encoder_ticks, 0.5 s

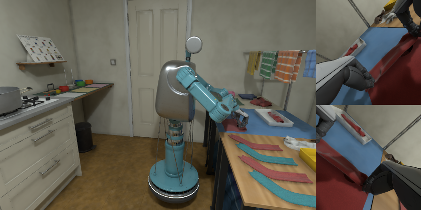R joints 56 31 -73 113 18 -86 74, 484 -100 816, 0 0 -100, 100 -2 0, 0, tips 14 40 125, 18 50 125, 4 48 125. L joints 53 30 -71 112 16 -86 71, 479 89 811, 0 0 -100, -100 2 0, 0, tips 11 -39 125, 20 -44 123, 3 -48 126. Torso joints 279. Base. Camera 102 -1347 1322, -18 94 -29, 98 18 0
2681,2406,1214,3331,2253,1073,2894,0,14,40,125,18,50,125,4,48,125,2651,2387,1235,3326,2233,1074,2861,0,11,-39,125,20,-44,123,3,-48,126,279,0,0,2048

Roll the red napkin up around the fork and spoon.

2674,2409,1211,3335,2247,1074,2897,0,17,61,117,19,37,120,5,42,122,2643,2388,1232,3329,2225,1076,2865,1,17,-60,117,19,-35,119,5,-41,122,279,0,0,2048
